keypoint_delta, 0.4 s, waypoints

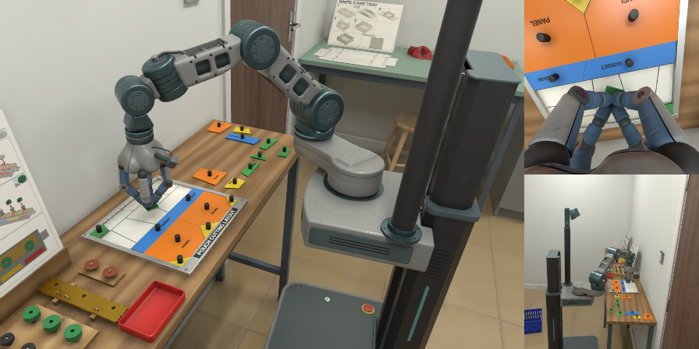R -256 571 801, 0 100 0, -98 0 -19, 6, tips 0 -13 156, 12 0 157, 0 13 156, -13 0 157. Base. Camera 634, 2 53 85, 100 -3 0

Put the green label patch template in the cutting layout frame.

R491500592491500485509500516t500513493i478500487m500481488r521500486 B500500500
